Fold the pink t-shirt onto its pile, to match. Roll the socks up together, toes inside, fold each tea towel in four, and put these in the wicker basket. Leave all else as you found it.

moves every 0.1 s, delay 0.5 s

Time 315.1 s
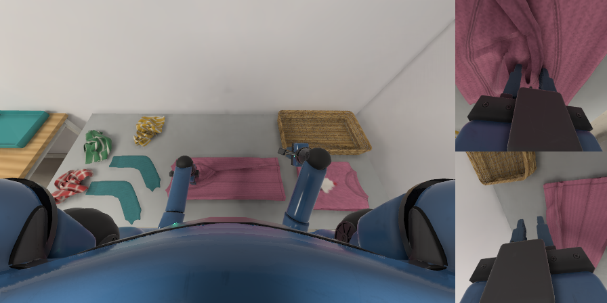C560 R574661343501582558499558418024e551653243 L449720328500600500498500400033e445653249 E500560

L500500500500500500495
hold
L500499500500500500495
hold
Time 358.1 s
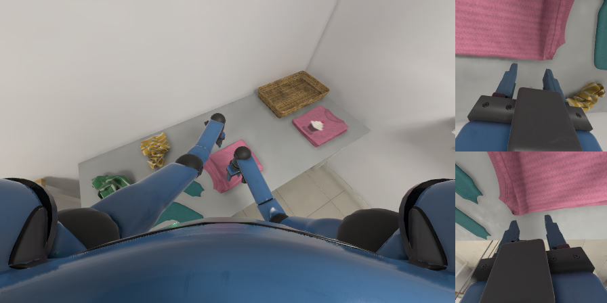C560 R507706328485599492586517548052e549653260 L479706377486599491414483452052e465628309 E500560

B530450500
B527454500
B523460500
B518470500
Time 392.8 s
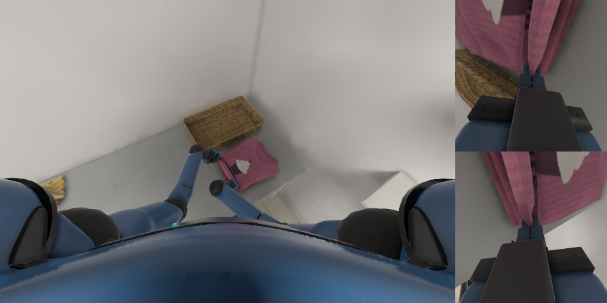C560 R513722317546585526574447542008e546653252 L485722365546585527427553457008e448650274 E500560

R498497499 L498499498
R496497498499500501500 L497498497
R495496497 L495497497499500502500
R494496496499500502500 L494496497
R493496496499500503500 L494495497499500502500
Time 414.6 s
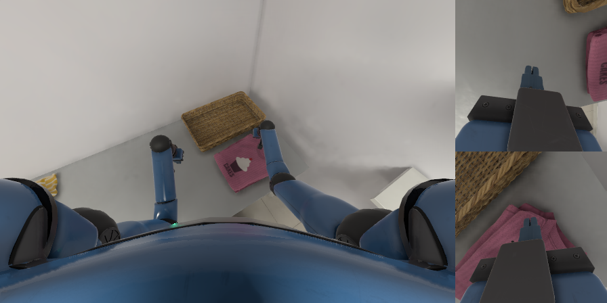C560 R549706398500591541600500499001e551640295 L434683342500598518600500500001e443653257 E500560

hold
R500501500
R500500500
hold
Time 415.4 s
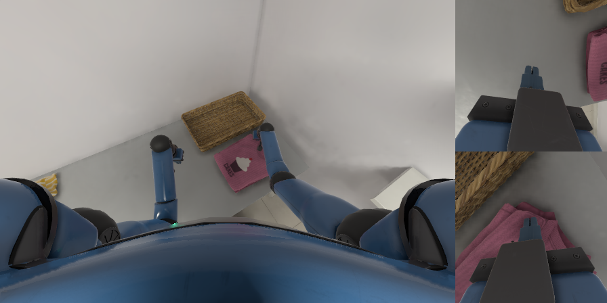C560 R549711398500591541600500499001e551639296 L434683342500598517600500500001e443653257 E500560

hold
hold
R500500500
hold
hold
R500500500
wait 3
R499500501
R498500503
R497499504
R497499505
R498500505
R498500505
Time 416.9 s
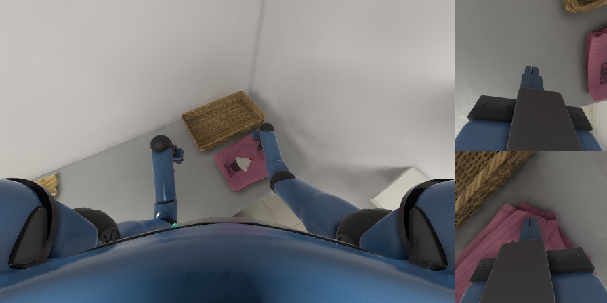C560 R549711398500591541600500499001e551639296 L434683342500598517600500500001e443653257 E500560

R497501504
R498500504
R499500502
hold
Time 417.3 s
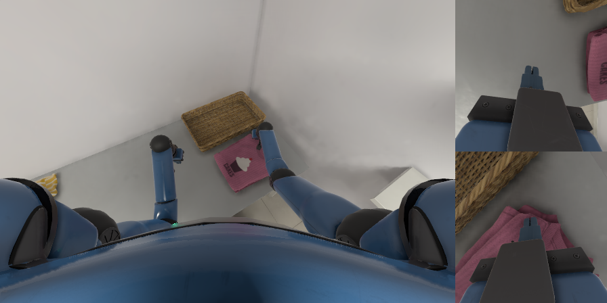C560 R548711400500591541600500499001e551637299 L434683342500598517600500500001e443653257 E500560

hold
hold
R500495499
R500489498
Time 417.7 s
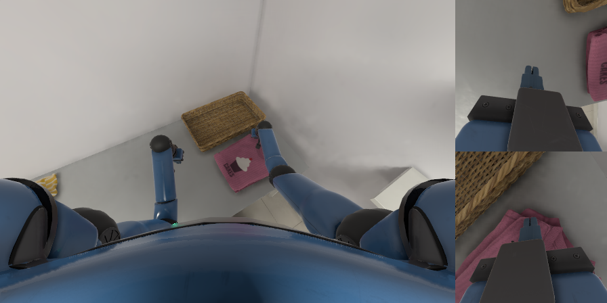C560 R547712402500591541600500499001e550636301 L434683342500598517600500500001e443653257 E500560

R501484494499499499500
R503482488498499499500
R508488478497500500500
R513496468495500500500
R515500464495500500500
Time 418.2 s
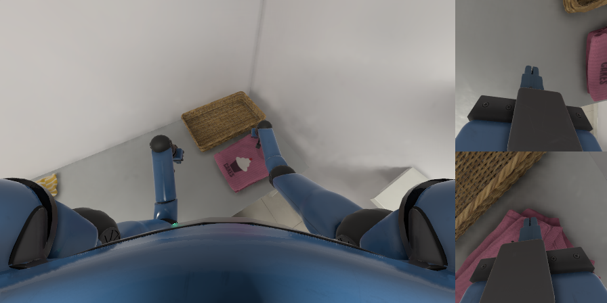C560 R547709401500591540600500500001e550637300 L434683342500598517600500500001e443653257 E500560

R515501464496500500500
R516501464496500500500
R516500464496500500500
R515500464496500500500
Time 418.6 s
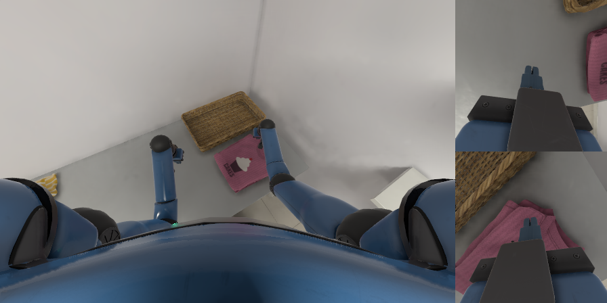C560 R551704390501594535600499500001e552642291 L434683342500598517600500500001e443653257 E500560

R515501464496500500500
R516501465496500500500
R516500465495500500500
R516500464495500500500
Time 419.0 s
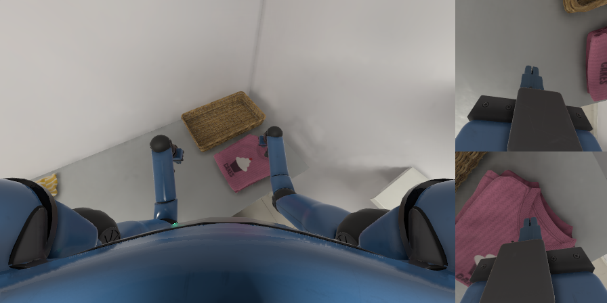C560 R557704376500595531600499500001e554648278 L434683342500598517600500500001e443653257 E500560

R515502466495500500500
R512509474
R508516482
R504516489
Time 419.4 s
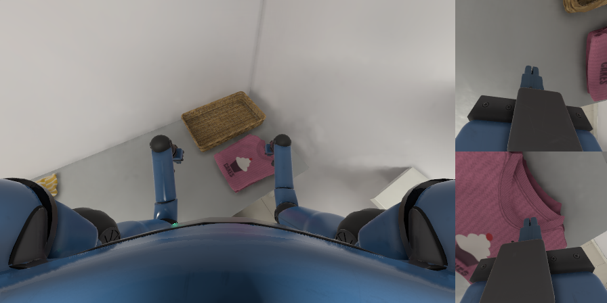C560 R564704361500597525600500500001e555651267 L434683342500598517600500500001e443653257 E500560

R502512494
R501506498
hold
hold
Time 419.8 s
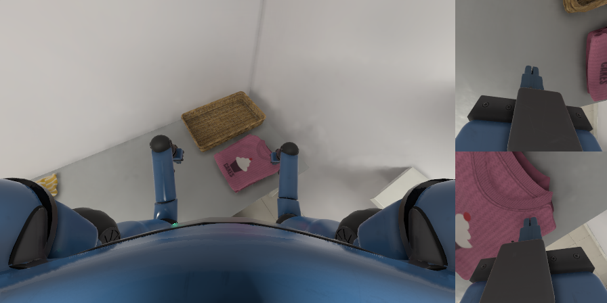C560 R569708349500598521600500500001e554653258 L434683342500598518600500500001e443653257 E500560

hold
hold
hold
hold
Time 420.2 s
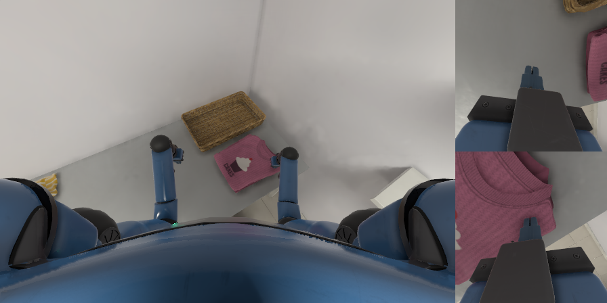C560 R570711347500598521600500500001e554653257 L434683342500598517600500500001e443653257 E500560

hold
R500501500
hold
R500502500
hold
R500501500
R500501500
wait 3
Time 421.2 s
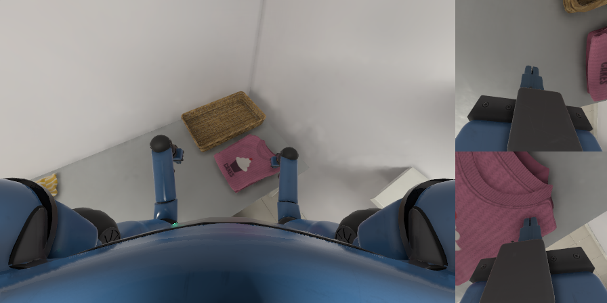C560 R570712347500598521600500500001e554653257 L434683342500598517600500500001e443653257 E500560

R501501500
hold
R500500500
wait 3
R500500501
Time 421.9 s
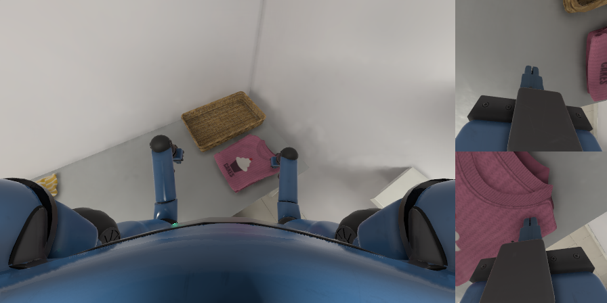C560 R570713347500598521600500500001e554653257 L434683342500598517600500500001e443653257 E500560

R499500503
R497500505
R497500506
R497500506
R496500506
R496500505
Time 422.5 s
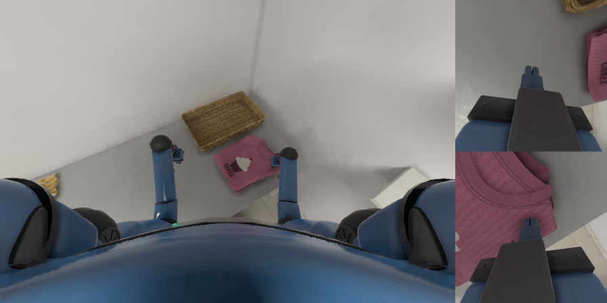C560 R569713348500598520600500500001e554653257 L434683342500598518600500500001e443653257 E500560

R497499506
R498499505
hold
hold
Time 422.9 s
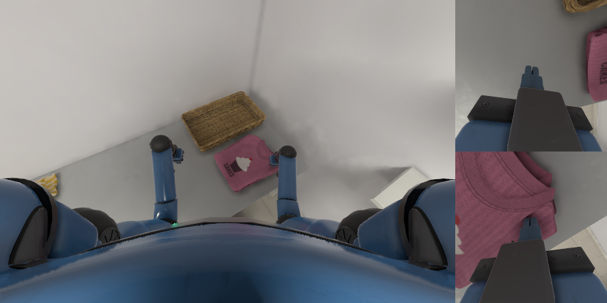C560 R568713351500598520600500500001e554653260 L434683342500598517600500500001e443653257 E500560

hold
hold
hold
R500497500
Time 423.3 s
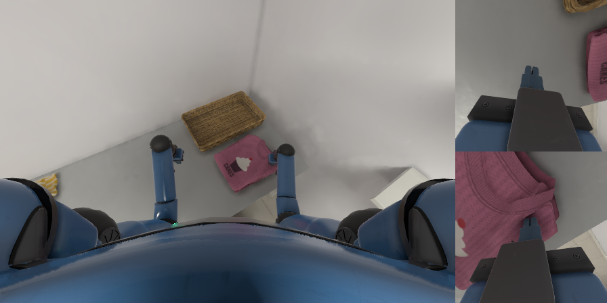C560 R567712352500598521600500500001e555652261 L434683342500598517600500500001e443653257 E500560

R500492500
R499486499
R499481498
R499476497
R499474495499501500500
R497474492
R495475488498500500500
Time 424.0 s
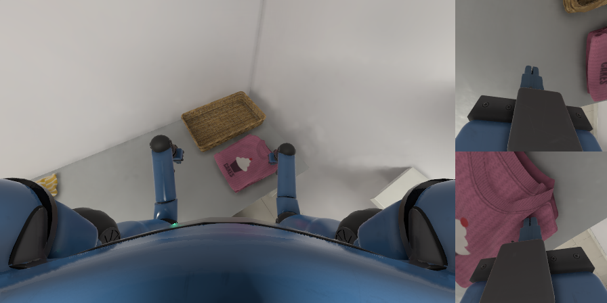C560 R567709352500598521600500500001e554652261 L434683342500598517600500500001e443653257 E500560

R493477484
R492479482
R492483483499500501500
R494487485
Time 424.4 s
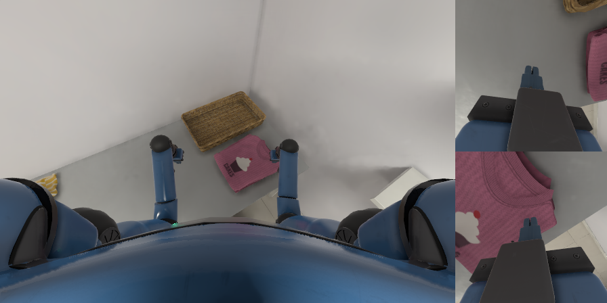C560 R566698350500598520600500499001e554653260 L434683342500598517600500500001e443653257 E500560

R496491488499500500500
R497495493
R498498496499500500500
hold
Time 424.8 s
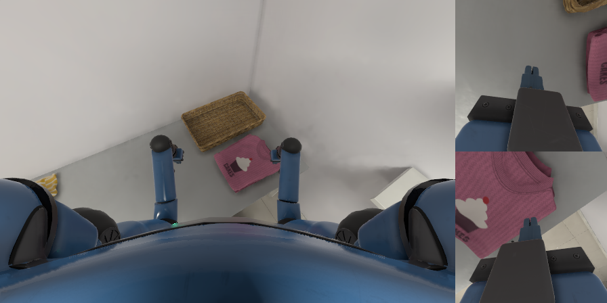C560 R563689343500598519600500500001e553653255 L434683342500598517600500500001e443653257 E500560

hold
hold
B499501500
B498504501
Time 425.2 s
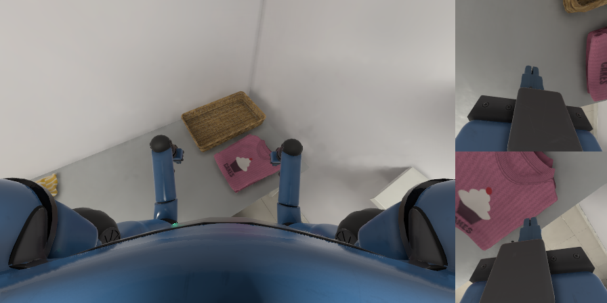C560 R561686339500598517600500500001e553653253 L434683342500598517600500500001e443653257 E500560

B497506501
B495509501
B493511501
B492513502
B492515502
B490518502
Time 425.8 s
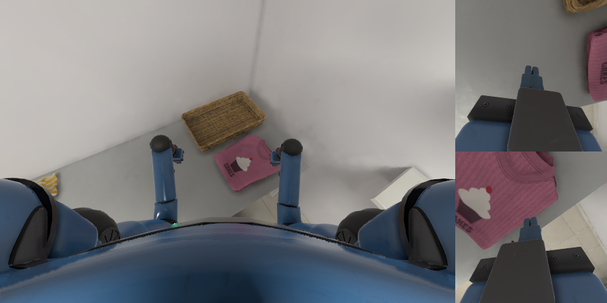C560 R561686339500599517600500500001e552653253 L434683342500598517600500500001e442653257 E500560

B489521502
B487523503
B486524503
B485526503
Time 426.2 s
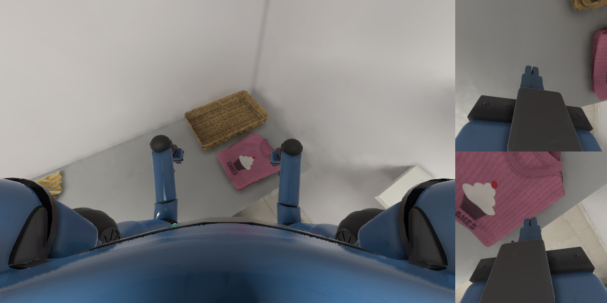C560 R561686339500598517600500500001e553653253 L434683342500598517600500500001e443653257 E500560

B484529504
B483531504
L499500500 B482533504
R499499500 B481534504
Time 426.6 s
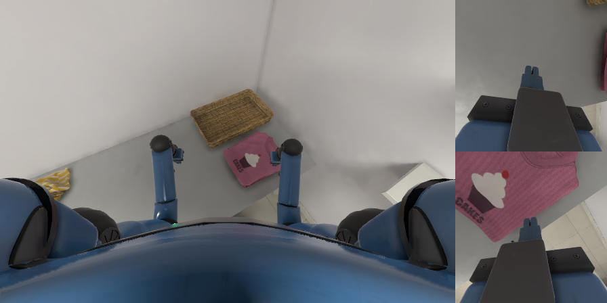C560 R561686339500599517600500500001e553653253 L434683342500598517600500500001e443653257 E500560

B479536505
B478538505
B478539505
B477540505
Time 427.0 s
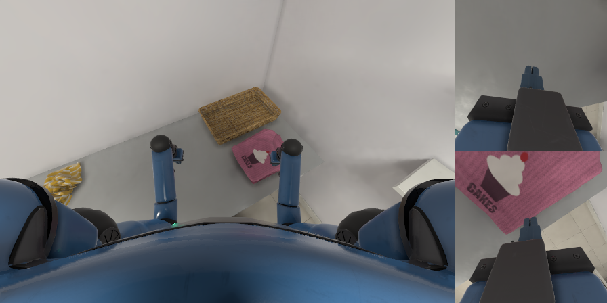C560 R561686339500598517600500500001e551653252 L434683342500598517600500500001e441653256 E500560

B476542505
B476543505
B476544505
B475545506
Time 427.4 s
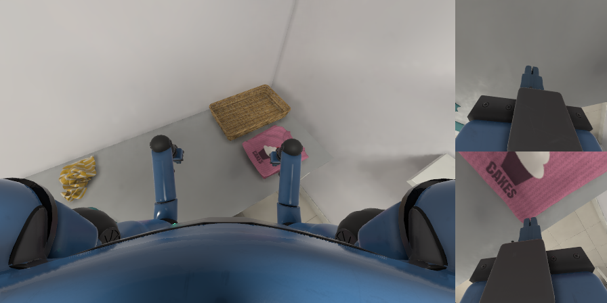C560 R561686339500599517600500500001e551653252 L434683342500598517600500500001e441653256 E500560

B474546506
B473547506
B473547506
B473548506
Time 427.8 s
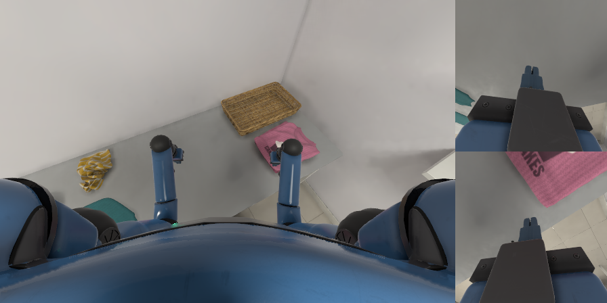C560 R561686339500598517600500500001e550653252 L434683342500598517600500500001e441653256 E500560

B473548506
B472548506
B472548506
B473549506
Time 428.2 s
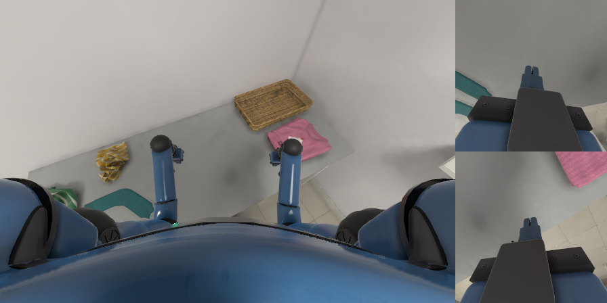C560 R561686339500598517600500500001e553653253 L434683342500598517600500500001e443653257 E500560

B473549506
B473548506
B473547506
B473547506
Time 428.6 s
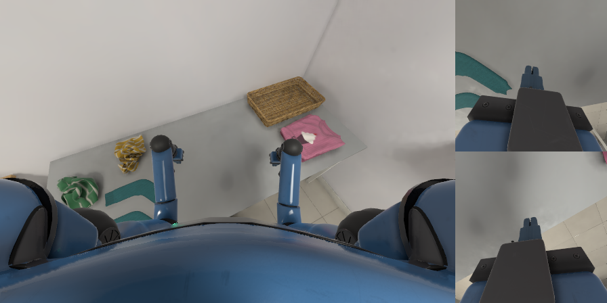C560 R561686339500599517600500500001e553653253 L434683342500598517600500500001e443653257 E500560

B473547506
B474546506
B475545505
B476544505
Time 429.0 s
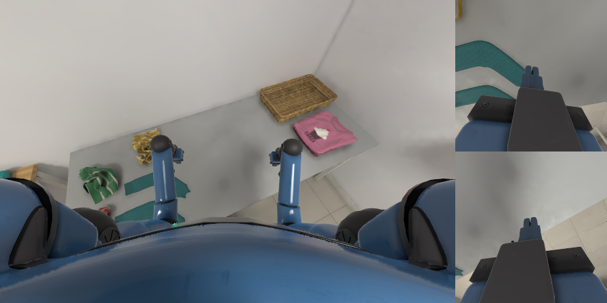C560 R562686339500598517600500500001e553653253 L434683342500598517600500500001e444653257 E500560

B476543505
B476541506
B477540505
B478539505
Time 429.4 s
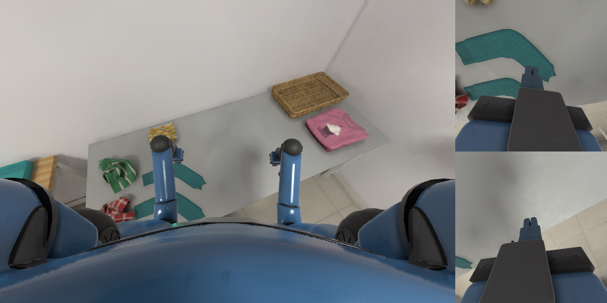C560 R561686339500598517600500500001e553653253 L434683342500598518600500500001e443653257 E500560

B479538505
B480535505
B481534504
B482532504
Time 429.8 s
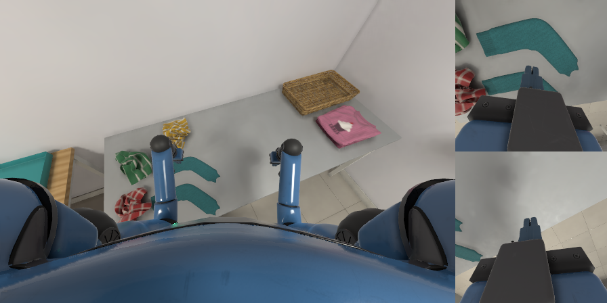C560 R562686339500598517600500500001e551653252 L434683342500598517600500500001e441653256 E500560

B483530503
B484528503
B485526503
B486524503
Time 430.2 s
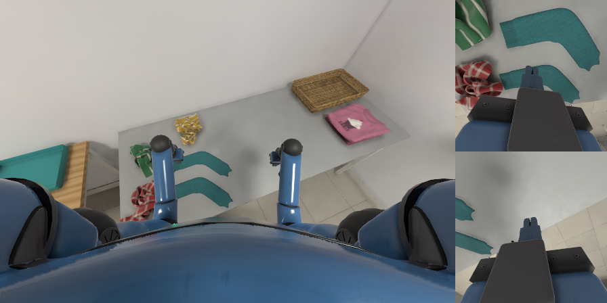C560 R562686339500598517600500500001e552653252 L435683342500598518600500500001e442653256 E500560

B488522503
B489520503
B490517502
B492515502
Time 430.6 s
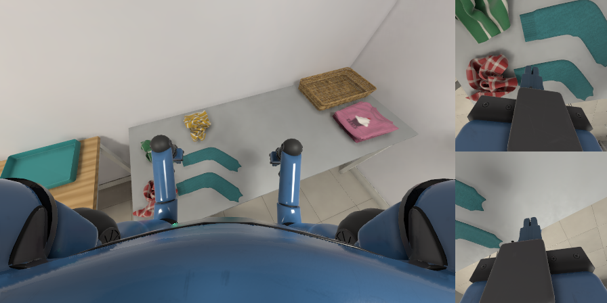C560 R561686339500598517600500500001e552653253 L434683342500598518600500500001e442653256 E500560

B493513502
B494510501
B495508501
B497506501
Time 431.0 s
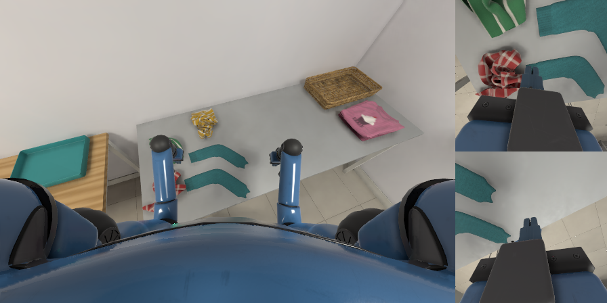C560 R562686339500598517600500500001e553653253 L434683342500598517600500500001e444653257 E500560

hold
hold
hold
hold
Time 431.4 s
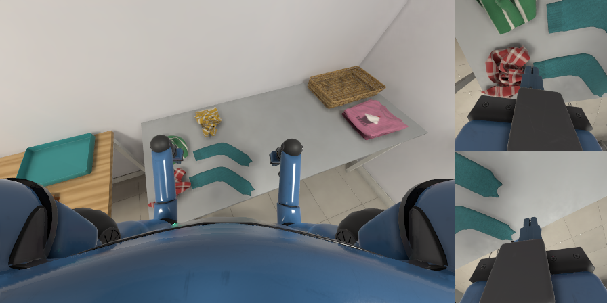C560 R562686339500598517600500500001e553653253 L434683342500598518600500500001e444653257 E500560

hold
hold
R497499498500499500535 L500500499500498500535
R496500497499498500500 L501500498500495500500
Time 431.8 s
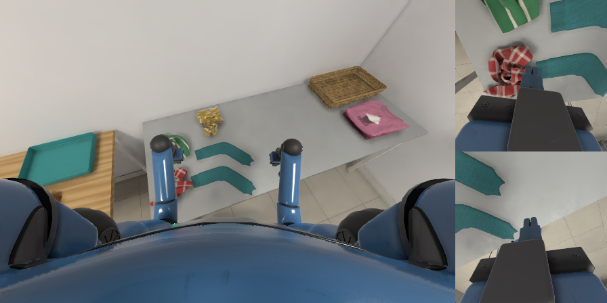C560 R561686339500598517600500500001e553653253 L434683342500598518600500500001e444653257 E500560

R493501496499496500500 L503500498499492499500
R491501495499494499500 L505501497499490499500
R489501493498493499500 L506502496499487499500
R487501492498492499500 L506502495498484498500
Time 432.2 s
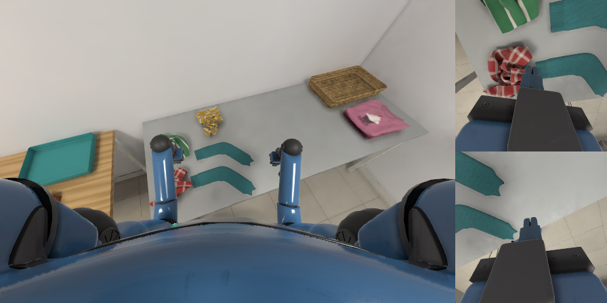C560 R561686339500598517600500500001e553653253 L434683342500598517600500500001e443653257 E500560

R486503492498492500500 L506503495498483498500
R486504492498492500500 L506505496498484499500
R487505492498492499500 L507506496498484499500
R488505492498492499500 L507506496499483498500
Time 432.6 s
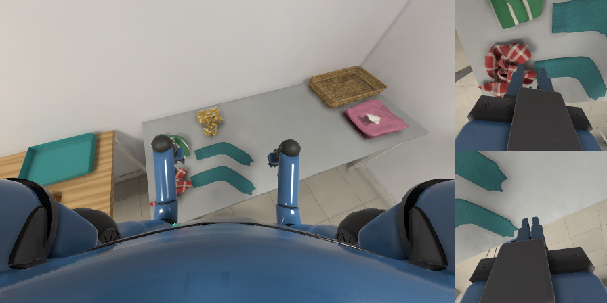C560 R558686337500599516600499507022e552653252 L436684341498599516599499514036e444653256 E500560

R488506492498492500500 L506507496499483498500
R488506492498491500500 L507507496498484498500
R488507493498492499500 L507508496498484498500
R488508493498492499500 L506509496498484499500
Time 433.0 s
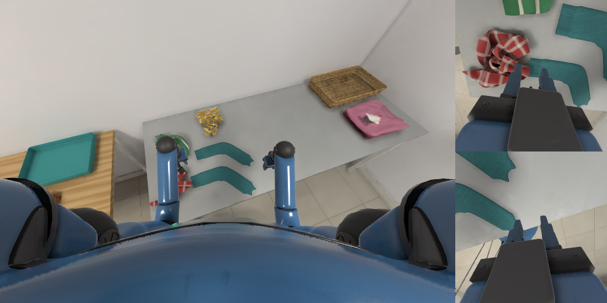C560 R551688333499599512598498521036e552653249 L439686339497599512591498541036e444653256 E500560

R489508493498492500500 L506510496498484499500
R489508493498492500500 L507510496499484498500
R489509494498492499500 L507511496499484498500
R490509494498492499500 L507511496498484498500
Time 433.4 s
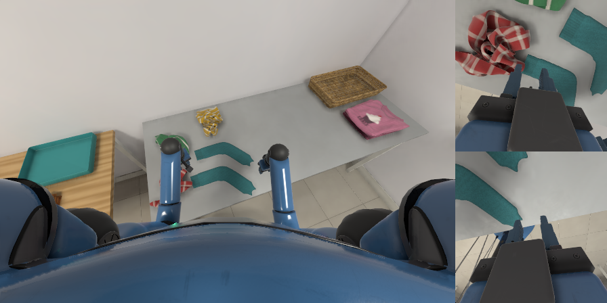C560 R546691330498600509595498532036e552653248 L442689337497600509580497560036e444653255 E500560

R490509493498492500500 L507511497498484498500
R490510493498491500500 L507511497498483499500
R490511494498491500500 L507512496499483499500
R491511495498492499500 L507512496499484498500
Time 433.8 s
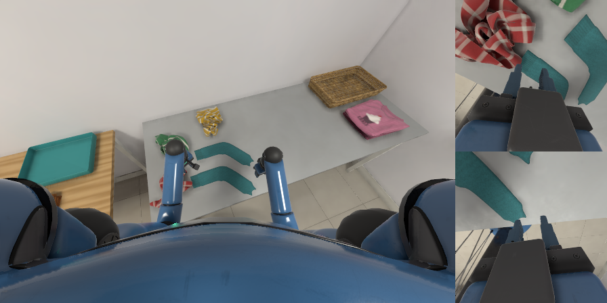C560 R541694327499600506590499543036e552653246 L444693335497600506562497578036e445653254 E500560

R491511494498492499500 L507512497498484498500
R491511494499492500500 L506512498498484499500
R492513495499492500500 L506514498499484499500
R492515495500491500500 L507516497500483500500
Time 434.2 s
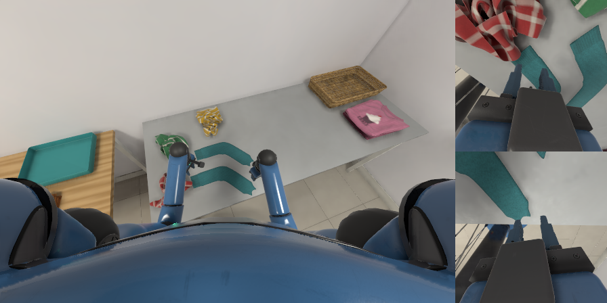C560 R536700324499600502583499556036e553653245 L448699334498600502537499593036e445653253 E500560

R492517495500491500500 L507518497501483500500
R492520495500491500500 L506520498501484500500
R493522496500491500500 L506522498500484500500
R493523496500492501500 L506522498500484500500
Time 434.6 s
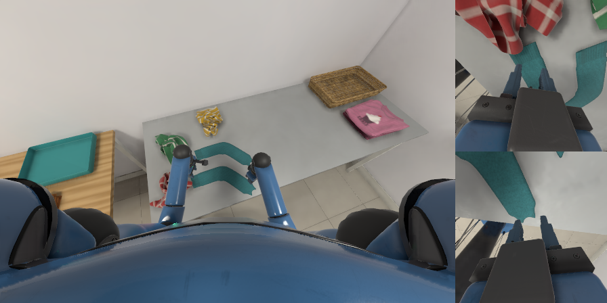C560 R533704322500600500577500564036e553653245 L450704333500600500516500599036e445653253 E500560

R494521497500493501500 L506520499500485500500
R495518498500493500500 L505518499500488500500
R497513499501495500500 L504513499501492500500
R498508499501497500500 L502508499501494499500
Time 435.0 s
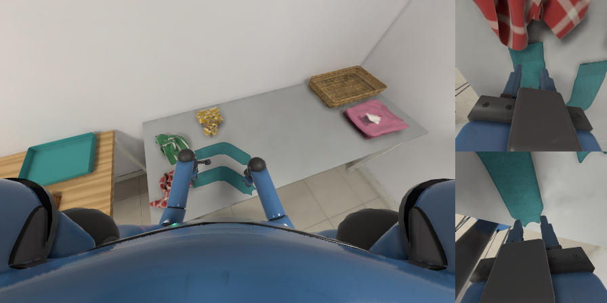C560 R530712320500600500567500574036e553653244 L453713332500600500491500600036e445653252 E500560

L501504500
R499500499 L500501500500499500500
hold
R500500500
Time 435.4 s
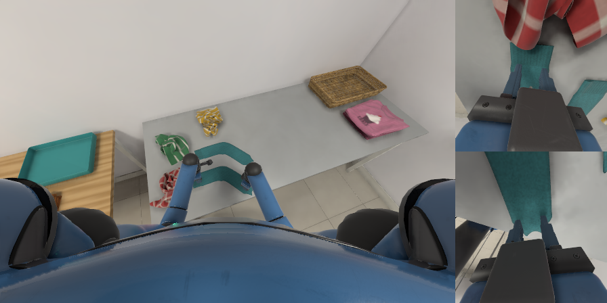C560 R527722319500600500558500582036e553653244 L456722331499600500470500595036e445653252 E500560

hold
hold
hold
R501500501
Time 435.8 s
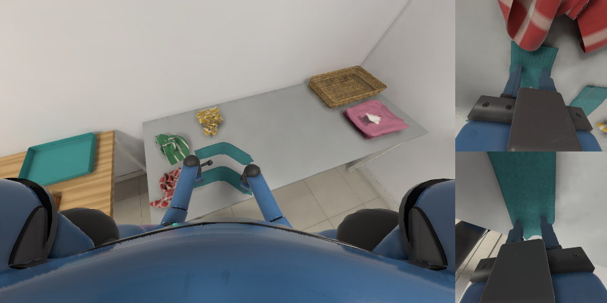C560 R527723318500600500557500582036e554653243 L456723331500600500467500594036e445653252 E500560

hold
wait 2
L500500500
R500501499 L500502500
R500503499 L500503500
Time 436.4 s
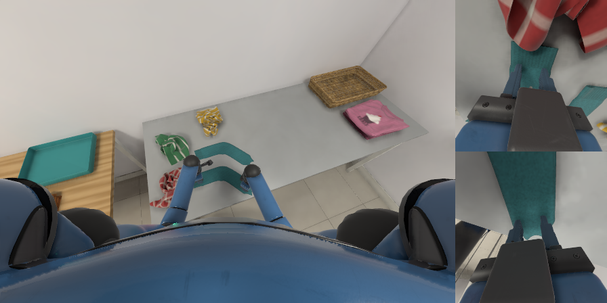C560 R527723319500600500557500582036e554653244 L456723331500600500467500594036e445653252 E500560

R500503500 L500503500
R500502500 L500502500
R500502500 L500502500
R500503500 L500502500
R500503500 L500503500
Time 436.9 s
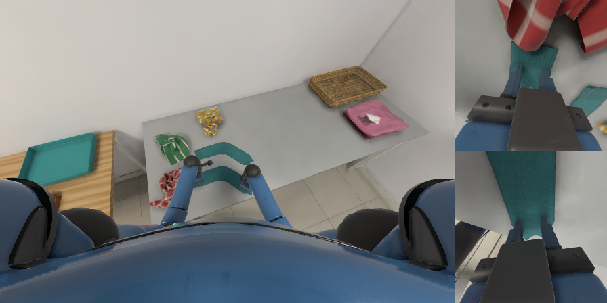C560 R527724318500600500557500582036e554653244 L456724331500600500467500594036e445653252 E500560

hold
hold
hold
L500501500
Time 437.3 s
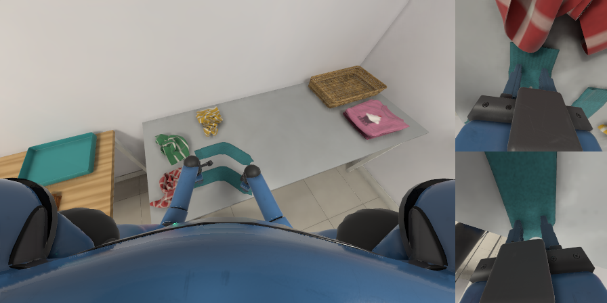C560 R527725318500600500557500582036e553653244 L456725331500600500467500594036e445653253 E500560

R500501500 L500502500
R500502500
R500502500 L500502500
R500502500 L500503500
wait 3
R500502500499500500497 L500503500500500500497
